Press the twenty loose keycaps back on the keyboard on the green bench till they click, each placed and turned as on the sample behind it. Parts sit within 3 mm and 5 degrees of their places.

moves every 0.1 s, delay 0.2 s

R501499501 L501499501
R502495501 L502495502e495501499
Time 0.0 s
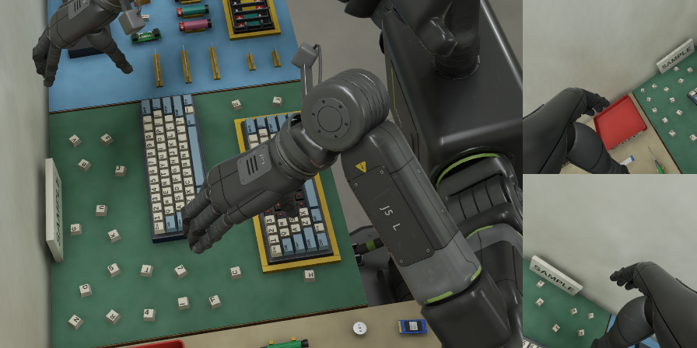C556 R429718447500600500401500484096t515488623i521606624m504606625r487607622l472604602e481705516 L488697369500600500599500516096t515512623i521394624m504394625r487393622l472396602e555691321

R503487501500500501500e505487500 L503488502500500501500e487501499
R503478502e509476501 L504479502e483496500
R503472502e510470500 L504473501e483491502
R502468502e511468497 L502469501e483487505
R501474501e508473497 L500474501e486488505
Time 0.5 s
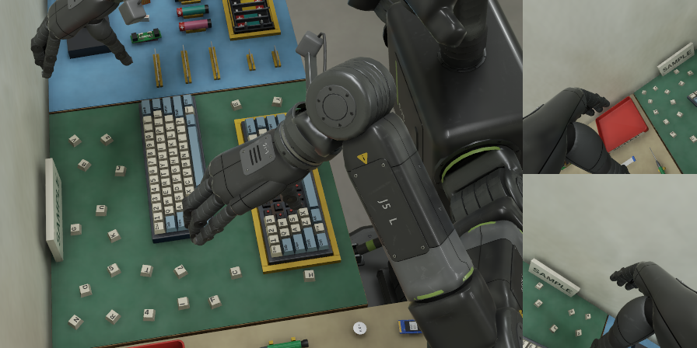C556 R430710447499600500401499485096t515488623i521606624m504606625r487607622l472604602e484696516 L489690369499600500599501516096t515512623i521394624m504394625r487393622l472396602e549689321

R499478501e507476497 L499478501e489488504
R499481501e507477498 L499480501e491487503
R500479501e507476498 L499479502e490487504
R500481501e506476499 L500480501e489489505
R499487501e505480500 L499486501e493491503
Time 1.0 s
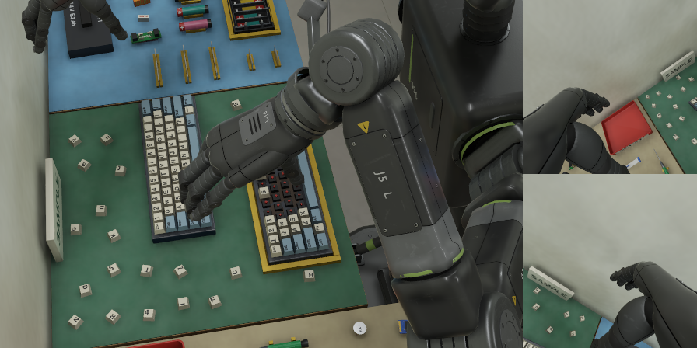C556 R430698447500600500401500485096t515488623i521606624m504606625r487607622l472604602e488683515 L489678369499600500599501516096t515512623i521394624m504394625r487393622l472396602e544683323

R499497501500500499500 L499495501500500499500
hold
L500500501
hold
hold
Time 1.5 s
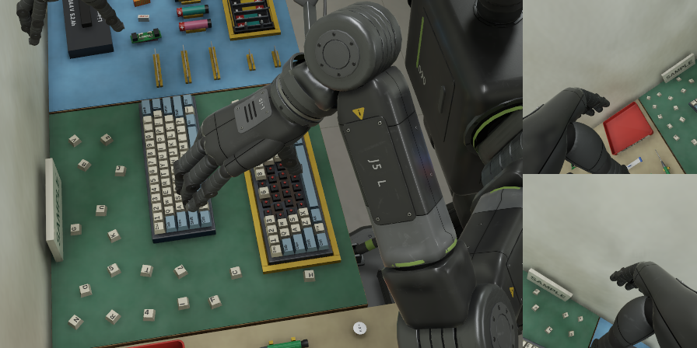C556 R429696447501600500401501484096t515488623i521606624m504606625r487607622l472604602e489678514 L488675369500600501599499516096t515512623i521394624m504394625r487393622l472396602e542681324

R503498502
R507503506
R514511512
R528524524
R541536535
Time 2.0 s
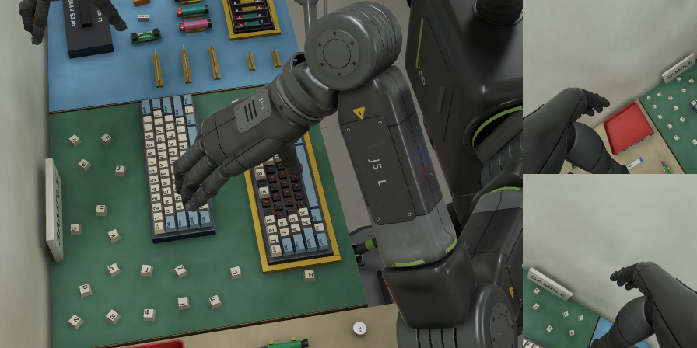C556 R431698448500600500401500484096t515488623i521606624m504606625r487607622l472604602e489679518 L488675368500600501599500516096t515512623i521394624m504394625r487393622l472396602e542681324

R548542541
R550544542
R550543541
R548542539
R536531529
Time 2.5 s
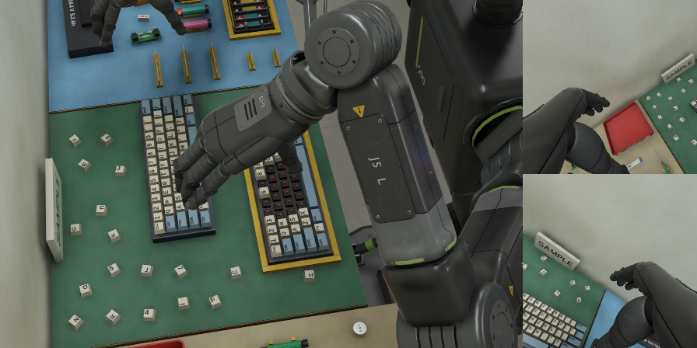C556 R454718467499600500401499485096t515488623i521606624m504606625r487607622l472604602e497691545 L488675369500600501599500516096t515512623i521394624m504394625r487393622l472396602e542681324

R523520518
R511509508
hold
hold
hold
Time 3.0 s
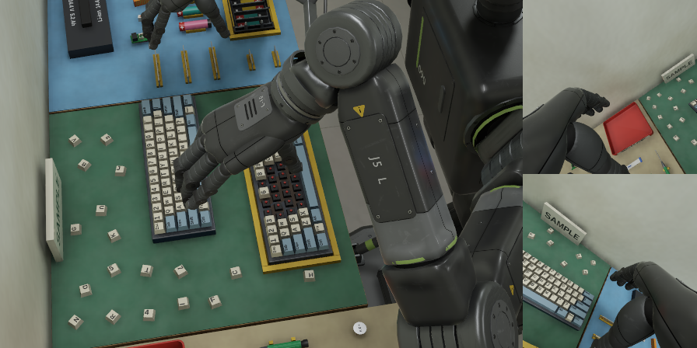C556 R465728475500600500401500485096t515488623i521606624m504606625r487607622l472604602e504696555 L488675369500600500599500516096t515512623i521394624m504394625r487393622l472396602e542681324

hold
hold
hold
R501498501
hold
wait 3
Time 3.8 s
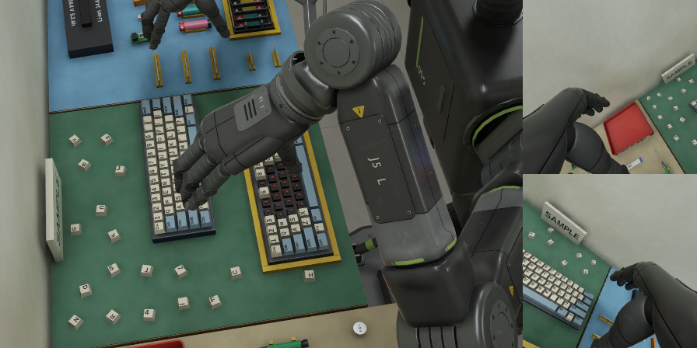C556 R465728475500600500401500484096t515488623i521606624m504606625r487607622l472604602e504696555 L488675369500600500599500516096t515512623i521394624m504394625r487393622l472396602e542681324

R502500499499500499500
R504501497497501497500e501497501
R507503494494502495500e502497501
R510504492492504492500e501499501
R512506489490505489500e500498501
R514506487487506486500e502499502
R516504484485508484500e502499503
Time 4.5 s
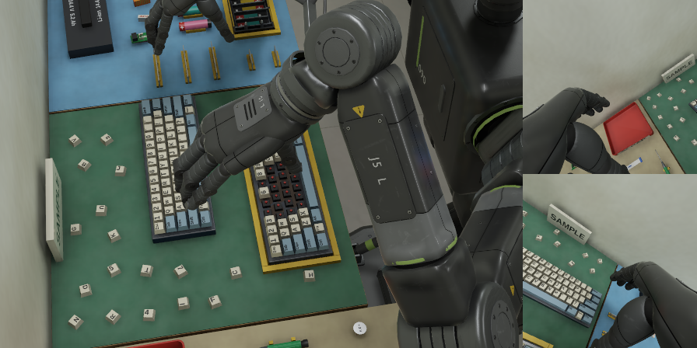C556 R468730472509599491401508488096t515488623i521606624m504606625r487607622l472604602e505695556 L488675369500600500599500516096t515512623i521394624m504394625r487393622l472396602e542680324

R519503482483510481500e502500503
R520502480482513478500e502498502 Le500501500
R521498479481516474500e504498503
R520494477480518471500e503498503 Le500500500
R519488476478521468500e503498503 Le500500500
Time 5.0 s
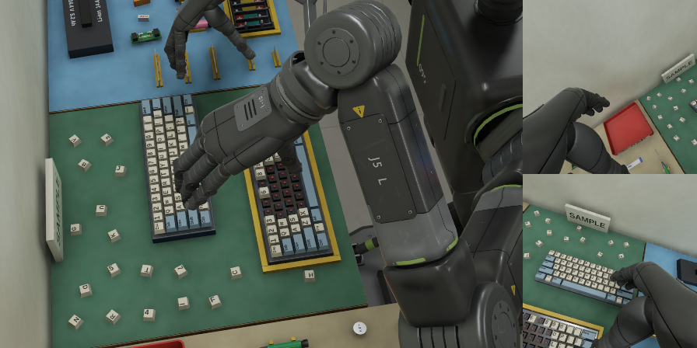C556 R477731462534585460407537499096t515488623i521606624m504606625r487607622l472604602e506695557 L488675369500600500599500516096t515512623i521394624m504394625r487393622l472396602e542680324

R516484476478523465500e504499503
R511479477479526462500e504499504
R505475478479528459500e504499503
R497471480479531455500e504499503
R489469483480532452500e504498503
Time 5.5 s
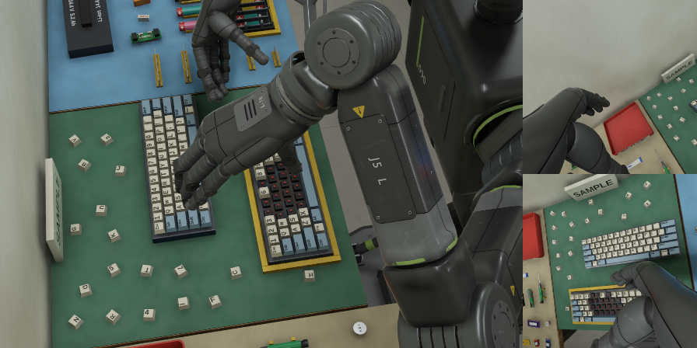C556 R485722447546535418446584506096t515488623i521606624m504606625r487607622l472604602e507694558 L488675369500600500599500516096t515512623i521394624m504394625r487393622l472396602e542680324

R480467487480533449500e504498503
R472468492480533448500e505499505
R465469497480533447500e504501504
R459471502479533445500e504499503
R455474507477533445500e504499503
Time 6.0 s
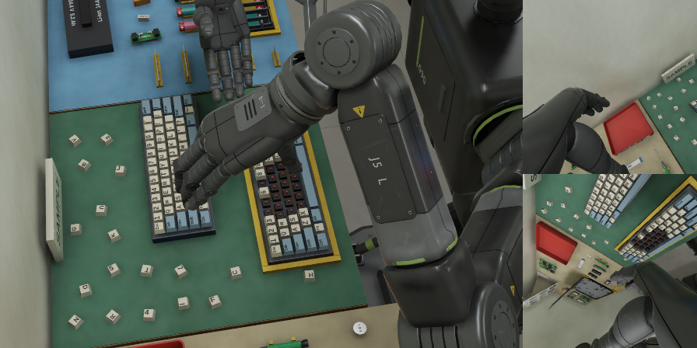C556 R474704440495479402526594478096t515488623i521606624m504606625r487607622l472604602e509693560 L488675369500600500599500516096t515512623i521394624m504394625r487393622l472396602e542680324

R454477512477532447500e504498503
R456481516476530448500e504500504
R459487519476529450500e503501503
R463494521476529452500e503502503
R469500522478528454500
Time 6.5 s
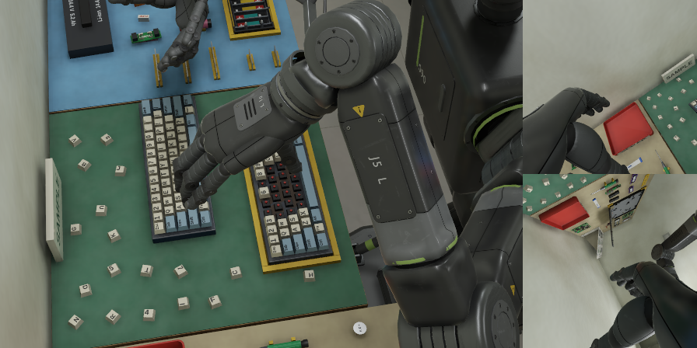C556 R448693447424484437559525423096t515488623i521606624m504606625r487607622l472604602e511692561 L488675369500600500599500516096t515512623i521394624m504394625r487393622l472396602e542680324

R477507523480527455500
R485514522482525457500
R494520521485524459500
R501524520488522460500e501499500
R509527518491521461500e501500501
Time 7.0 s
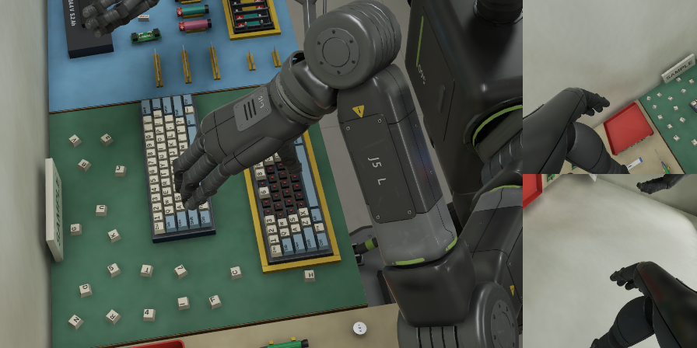C556 R434699460411538475510462408096t515488623i521606624m504606625r487607622l472604602e512691562 L488675369500600500599500516096t515512623i521394624m504394625r487393622l472396602e542680324

R516529516493519463500e501500501
R522528514495517466500e501500501
R526525512497515468500
R528524511499514470500
R529520510500512473500
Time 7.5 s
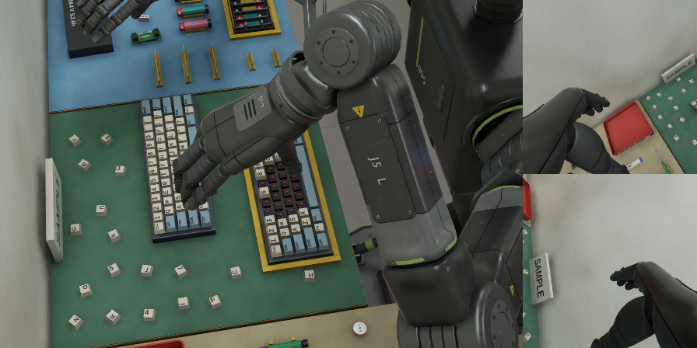C556 R442715468446584491452461421096t515488623i521606624m504606625r487607622l472604602e513691563 L488675369500600500599500516096t515512623i521394624m504394625r487393622l472396602e542680324

R529517509501510477500
R527513509501508480500
R524510507502507483500
R521508506502505485500e499502500
R517506504502504489500
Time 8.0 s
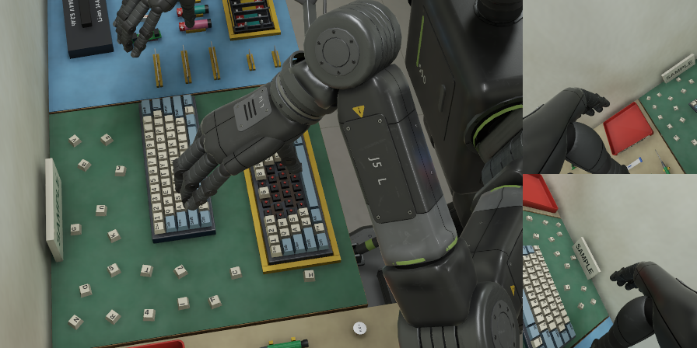C556 R458725473485599497427487433096t515488623i521606624m504606625r487607622l472604602e514690563 L488675369500600500599500516096t515512623i521394624m504394625r487393622l472396602e542680324

R512504504501503492500
R508501502501502495500
hold
hold
hold
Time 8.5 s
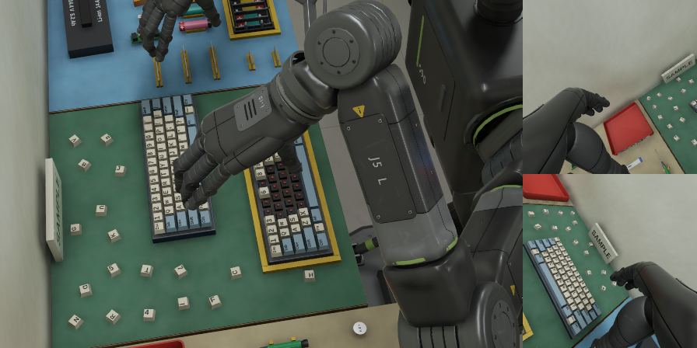C556 R465728475500600500422500438096t515488623i521606624m504606625r487607622l472604602e513691563 L488675369500600500599500516096t515512623i521394624m504394625r487393622l472396602e542680324

B497500500
B488500500
B478501500
B475501500
R506497501 B484501500
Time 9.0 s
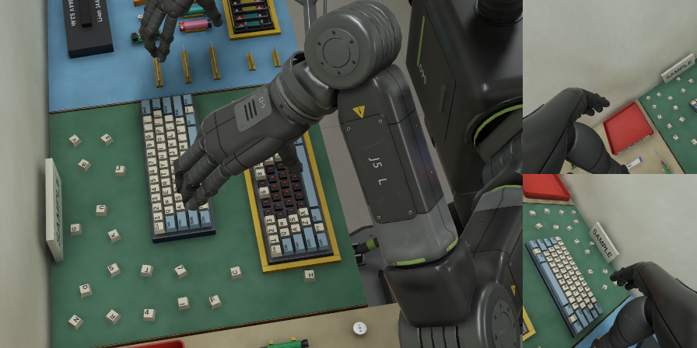C556 R466729475501600500422501437096t515488623i521606624m504606625r487607622l472604602e518691563 L490675369501600500599499516096t515512623i521394624m504394625r487393622l472396602e547680325

hold
hold
hold
hold
hold
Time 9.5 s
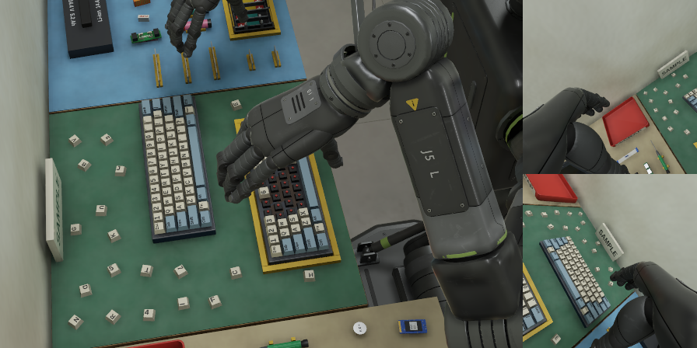C556 R473728476500600500422500438096t515488623i521606624m504606625r487607622l472604602e522691564 L497675370500600501599500516096t515512623i521394624m504394625r487393622l472396602e550680325

hold
hold
hold
hold
hold
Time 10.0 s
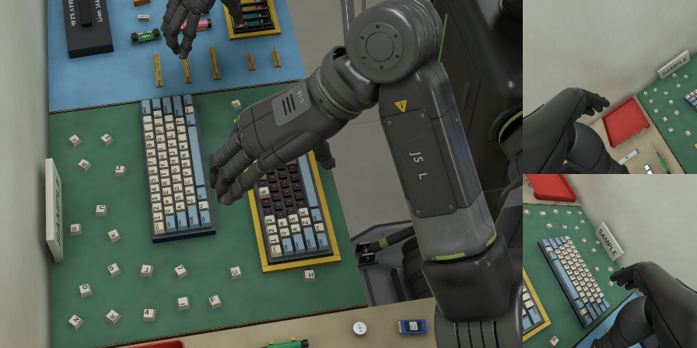C556 R474728476500600500422500437096t515488623i521606624m504606625r487607622l472604602e522691564 L498675370500600500599500516096t515512623i521394624m504394625r487393622l472396602e551680325

hold
Rt511507502i500505498m500502500
Rt543533499i502515493m500510498r499506498l499501499
Rt560563483i504530481m500524494r498514495l496506496
Rt546586463i505529479m500538482r496528485l492513489
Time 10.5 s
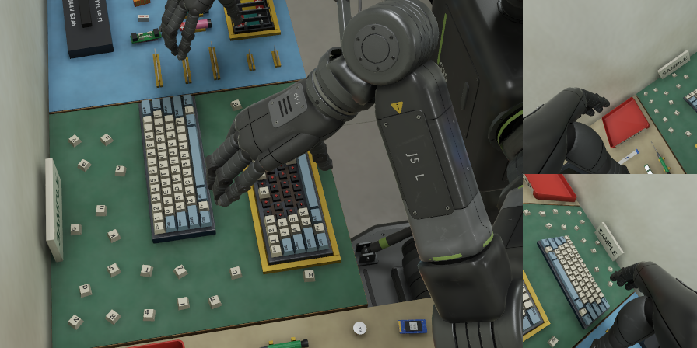C556 R473728476500600500422500437096t521491624i521608623m504607625r487607622l472604602e522691564 L497675370500600500599500516096t515512623i521394624m504394625r487393622l472396602e551680325

Rt503588452i504525478m500535480r496530480l490515487
Rt484558466m501518488l492513487
Rt482526485i501504496m501507493r499507494
Rt493504499i498493508m500499501r500499501l498505495
Rt495491508i491465526m499474515r501482513l498501498
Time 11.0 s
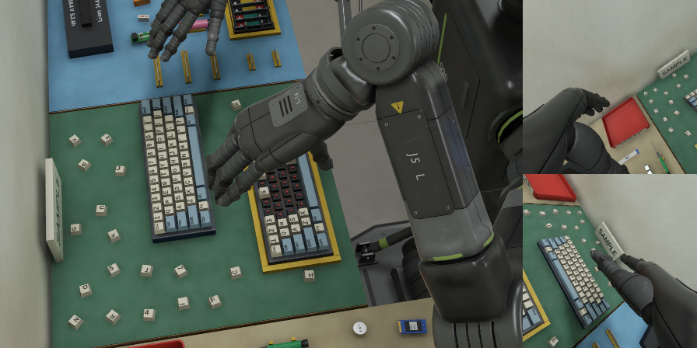C556 R473728476500600500422500437033t565598577i527644597m504649606r483641601l462617592e522691564 L497675370500600500599500516096t515512623i521394624m504394625r487393622l472396602e551680325

Rt489477512i491434529m499421513r503438517l503469514
Rt478463510i494424519m502400476r506407487l512430504
Rt468455498i498441505m503424456r506421454l516424475
Rt474465493r504460449l511450459
Rt483480494i499489498l506484469
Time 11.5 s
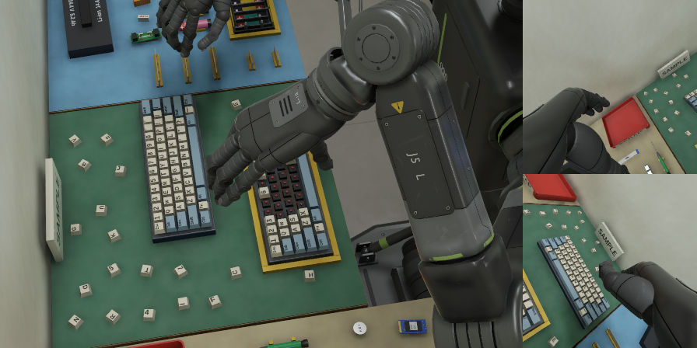C556 R473728476500600500422500437000t544574589i517572629m504557606r487561610l471570602e522691564 L497675370500600500599500516096t515512623i521394624m504394625r487393622l472396602e551680325

Rt493493497m500499493r500499491l503499489
Rt496496498i500498499m500500495r500500497l501500495
Rt498498499i501496499l500501496 Li499500500m500504500
Rt498498499i501496499 Li498500500m500524497r500516501l500505502
Li496500500m501551480r500543492l502529507
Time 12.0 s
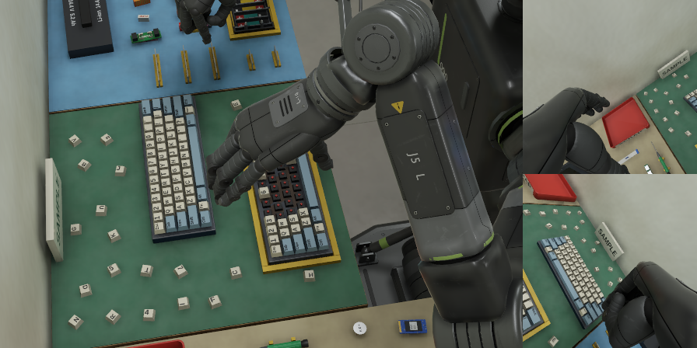C556 R473728476500600500422500437000t522545581i517551625m506544575r490540567l477538562e522691564 L497675370500600500599500516096t515512623i521394624m504394625r487393622l472396602e551680325

Li495500500m502556456r502563465l506558492
Lm502536456r503550448l507559464
Lm501514472r503524456l505535455
Lr501504478l501508466
Lm500501495l500500486
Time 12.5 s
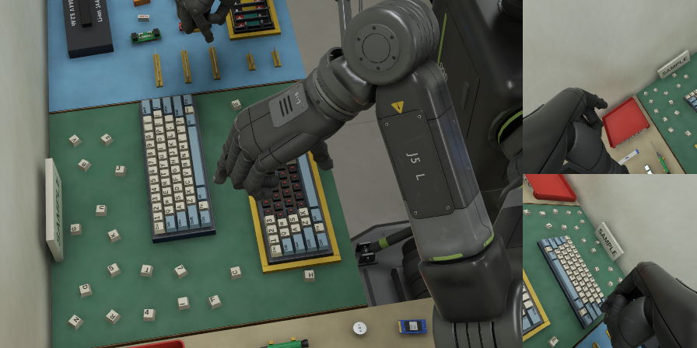C556 R473728476500600500422500437000t521544581i517548625m506544574r490541566l477539560e522691564 L497675370500600500599500516071t515512623i516396624m506455582r490460581l479460585e551680325

Lt500499500i500502500r500499496l500500494
L500501501t500493501i500507501
L498504503500501500500t500488501i500512500e503499499
R502499500 L493512509500504500500t500486500i500508499e506499497
R503500499500499500500 L489520515500507500500t500487495e506499497
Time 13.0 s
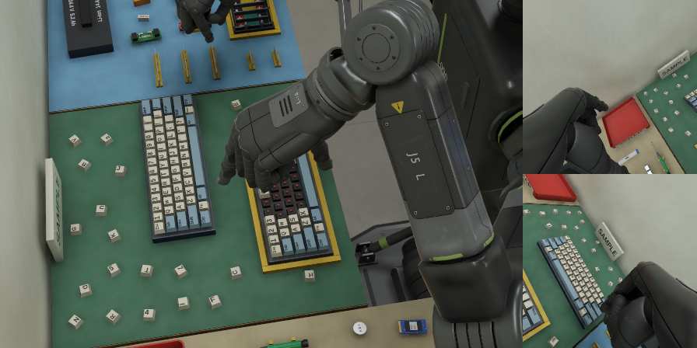C556 R473728476500600500422500437000t521544581i517548625m506544574r490541566l477539560e522691564 L497675370500600500599500515063t515508624i515404627m506456575r490460567l478461560e551680325

R505500498500498500500 L484529520500509500500t500488489i500506491e499506498
R506502497500497500500 L480535523500511500500t500488484i500511484e493512499
R508502496500496500500 L478538525500512500500t501490487i501511484
R510503495500495500500 L478538526500511501500t501489492i501510490
R513503493500494500500 L479538526500511501500t501489497i501510497
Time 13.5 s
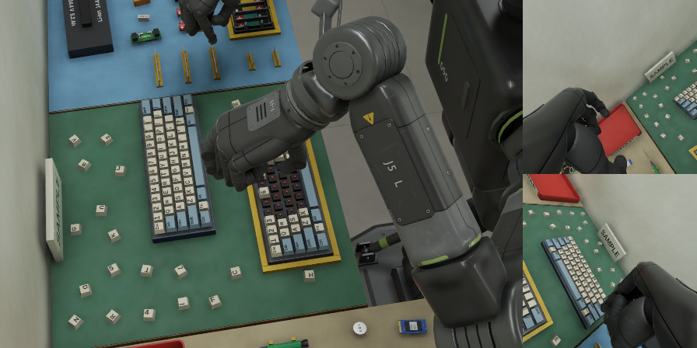C556 R475729475500600500424500435000t521544581i517548625m506544574r490541566l477539560e522691564 L489689379501600500600499501034t516487612i516420614m506456575r490459566l478461560e549684324

R515504492500494500500 L479538526501512500500t501489499i501510499
R515504492500493500500 L479537525501512500500t501491499i501506499
R516505492500492500500 L479537525500511501500i501506500
R517505491500492500500 L479537525500511501500t500498500i500502500
R518505491500492500500 L479538526500511500500t499504499i500506498m500500499r500500499l501500499
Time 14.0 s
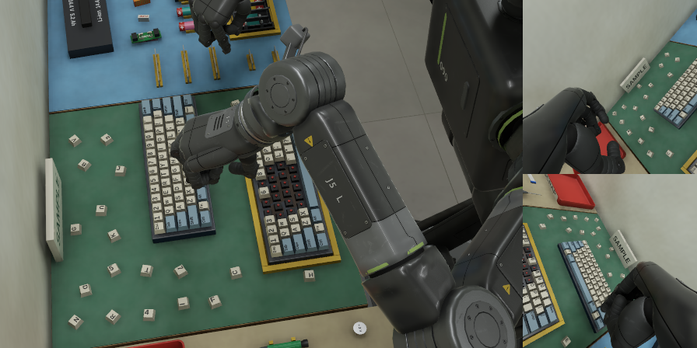C556 R481731471500600500431500427000t521544581i517548625m506544574r490541566l477539560e522692564 L478708392501600500598499481012t517472606i517432608m506457575r490459566l478461560e540693328

R517505491500493500500 L479538525501511500500t500505500i500501500l501500500
R516504492500493500500 L479537525501511501500t500499500i500502500
R515504492500493500500 L479538525500512501500t501495499i501504499m500500499l500500499
R513503493499494500500 L479537525500512501500t500500501i500501500m500500501l500500501
R511502495499495500500 L479537525500511501500t500499500i500501500m500500501l500500501
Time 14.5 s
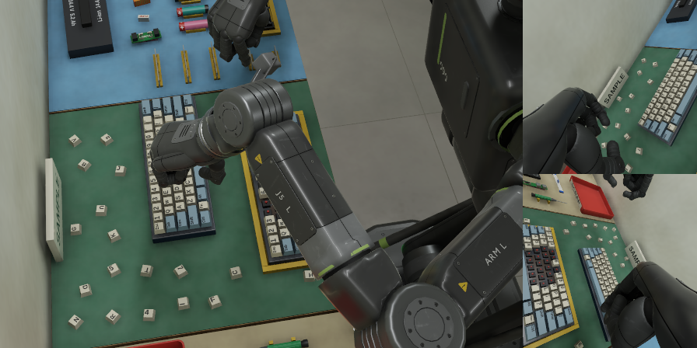C556 R489734467500600500442500419000t521544581i517548625m506544574r490541566l477539560e520692563 L467728406501600500592499462011t517473606i518436608m506457574r490460566l479461559e531703335

R509502496500496500500 L479538526500511501500i499498501r500500501l500500501
R506501497 L479536525500511501500t500498500
R504500498500499500500 L479537525500511500500
R503500499500499500500 L481534522501510500500
L484530520501509501500
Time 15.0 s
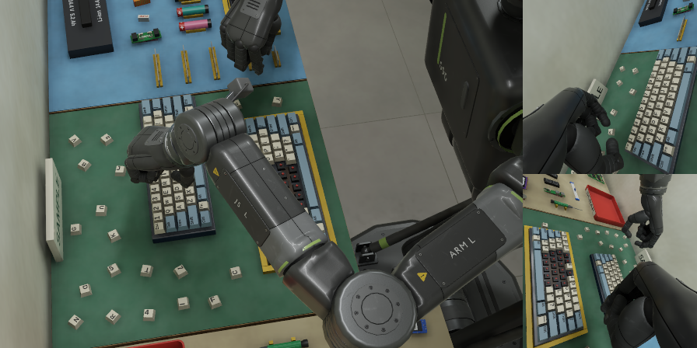C556 R493736464500600500447500415000t521544581i517548625m506544574r490541566l477539560e520693562 L456748419500600500583499444008t517470606i518436608m506457574r490460566l479461560e522714346

R502499499 L489521514500507501500
L494511508500504501500
L498503502
hold
hold
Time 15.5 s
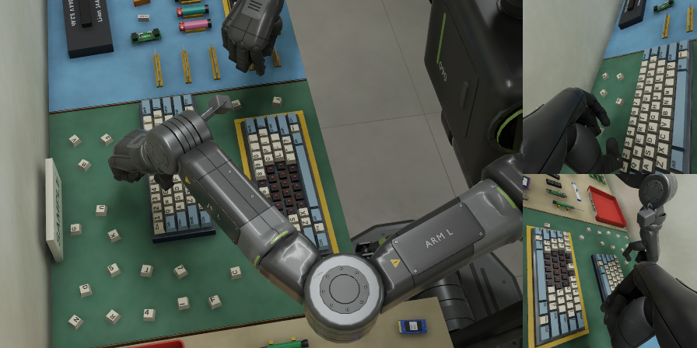C556 R494736464500600500448500414000t521544581i517548625m506544574r490541566l477539560e520693562 L449759427500600500575500434008t517470606i518436608m506457574r490460566l479461560e519719353

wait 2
R501499499 L501498499
R501499498 L502497499
hold
L502498499
hold
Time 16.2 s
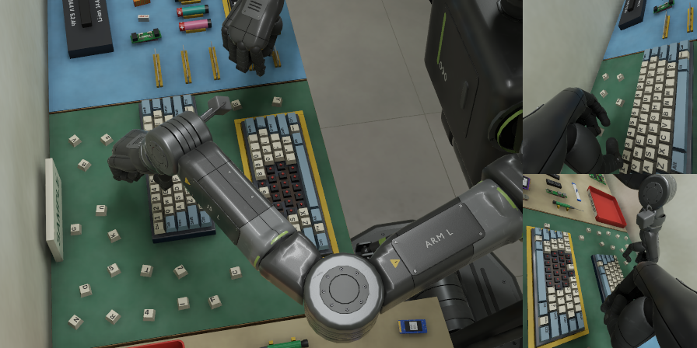C556 R494736464500600500448500414000t521544581i517548625m506544574r490541566l477539560e519693562 L449759427500600500575500434008t517470606i518436608m506457574r490460566l479461560e519719352

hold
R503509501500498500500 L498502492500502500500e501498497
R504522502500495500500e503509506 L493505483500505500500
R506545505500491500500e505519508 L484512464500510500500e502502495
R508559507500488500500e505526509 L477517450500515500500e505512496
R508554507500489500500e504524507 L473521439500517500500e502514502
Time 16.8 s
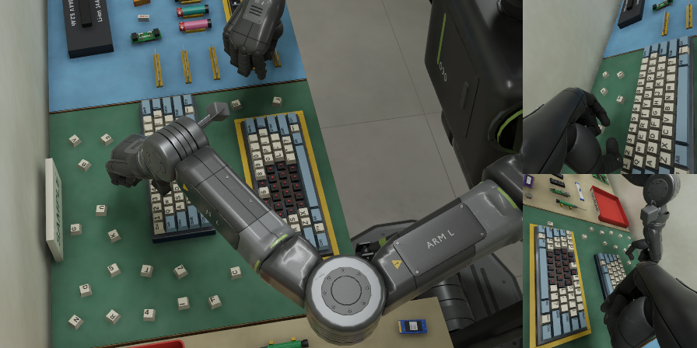C556 R494742465500600500452500412000t521544581i517548625m506544574r490541566l477539560e520697564 L447761423500600500572500431008t517470606i518436608m506457574r490460566l479461560e520719351

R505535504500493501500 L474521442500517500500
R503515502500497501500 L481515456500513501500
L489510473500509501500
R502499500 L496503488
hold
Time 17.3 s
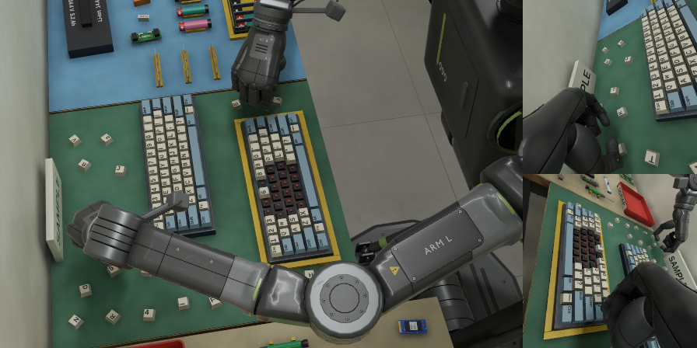C556 R497762467500600500464500407000t521544581i517548625m506544574r490541566l477539560e522704566 L435771397501600501552500415008t517470606i518436608m506457574r490460566l479461560e519724355

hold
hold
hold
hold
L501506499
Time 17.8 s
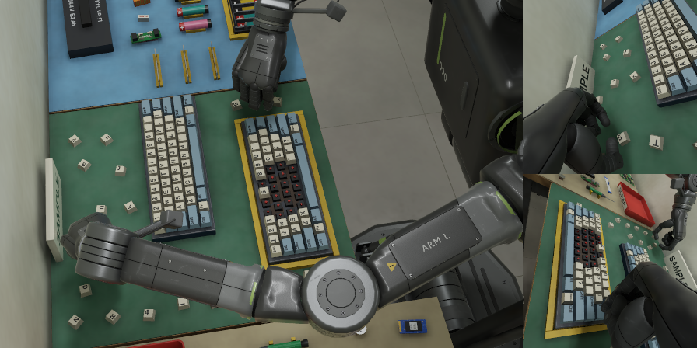C556 R497762467500600500464500407000t521544581i517548625m506544574r490541566l477539560e522704566 L434771396500600500550500414008t517470606i518436608m506457574r490460566l479461560e518724355

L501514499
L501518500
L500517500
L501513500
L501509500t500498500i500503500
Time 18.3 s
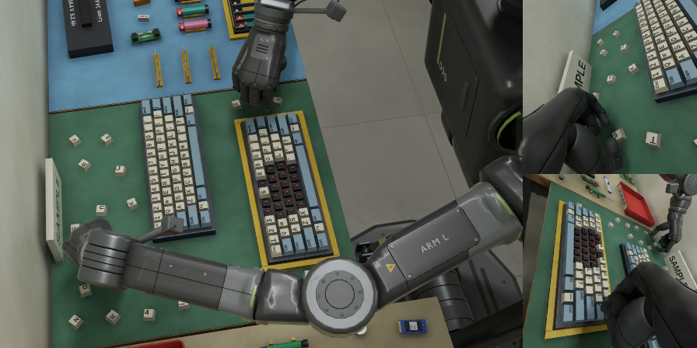C556 R497762467500600500464500407000t521544581i517548625m506544574r490541566l477539560e522704566 L434777395500600500551500414008t517470606i518436608m506457574r490460566l479461560e518727357

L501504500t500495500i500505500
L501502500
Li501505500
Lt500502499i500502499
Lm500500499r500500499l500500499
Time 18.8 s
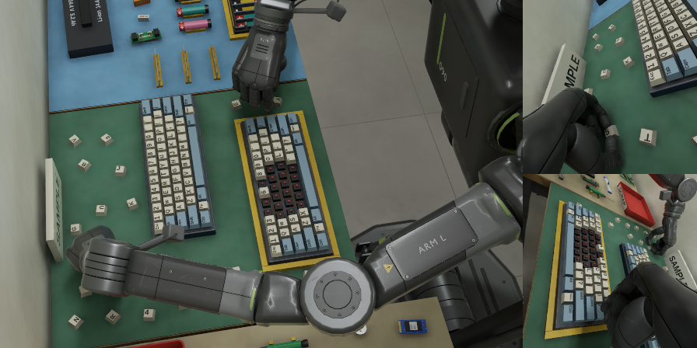C556 R497761467500600500464500407000t521544581i517548625m506544574r490541566l477539560e522704566 L433780396500600500551500414003t517467607i518439608m506457574r490460566l479461560e518728357

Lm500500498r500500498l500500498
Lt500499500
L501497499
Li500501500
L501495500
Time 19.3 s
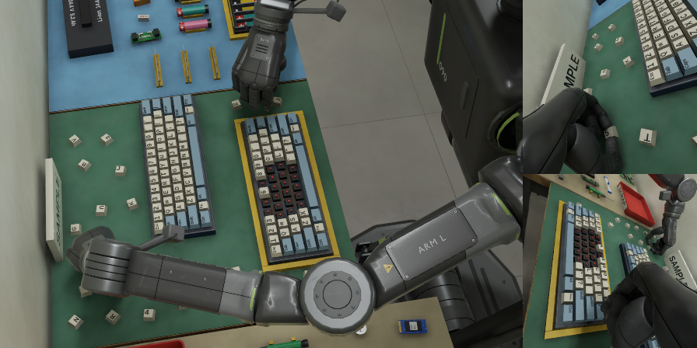C556 R497762467500600500464500407000t521544581i517548625m506544574r490541566l477539560e522704566 L433781396500600500551500414004t517468606i518441608m506457573r490460565l479461558e518728357

L501490500
L503484500500499500500
L510476504500495500500
L520472509500489500500e515489469
L531476513500483500500
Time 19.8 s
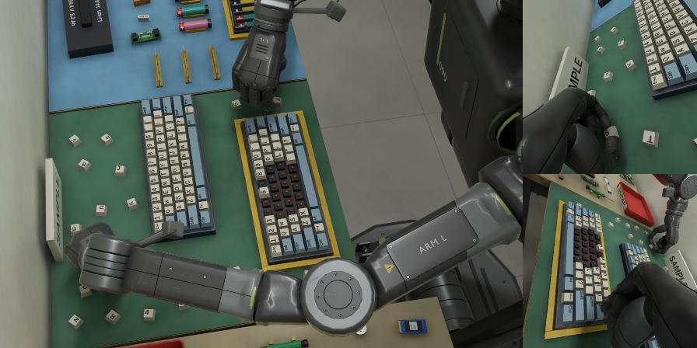C556 R497762467500600500464500407000t521544581i517548625m506544574r490541566l477539560e522704566 L434776396500600500552500414004t517468606i518440608m506457572r490460564l479461558e519727354

L541484517500479500500
L544489520501477500500
L547491523501475500500e520499478
L550495525501472499500
L553498526500471499500
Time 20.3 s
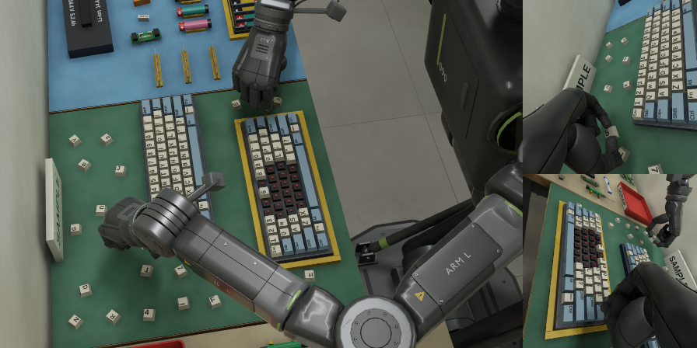C556 R497761467500600500464500407000t521544581i517548625m506544574r490541566l477539560e522704566 L451767403499600499577500436004t517468606i518440608m506457572r490460564l479461558e531723337

L558500528500468499500
L564500531500464500500
L564501532501463500500
L560503529500466500500
L544506521500475500500e478514533
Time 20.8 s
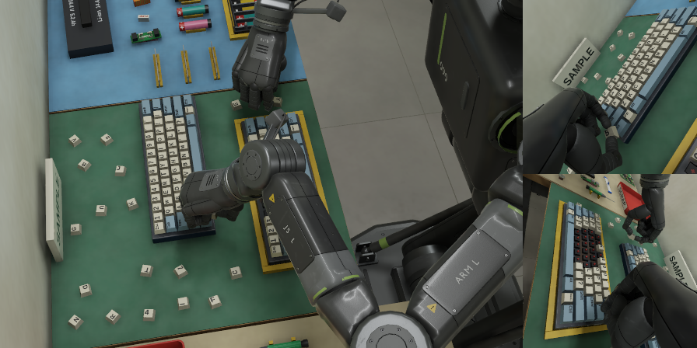C556 R497762467500600500464500407000t521544581i517548625m506544574r490541566l477539560e522704566 L480767416500600500599500486004t517468606i518440608m506457572r490460564l479461558e530728340

L525508511500486499500
L509506503
hold
L501501500
hold
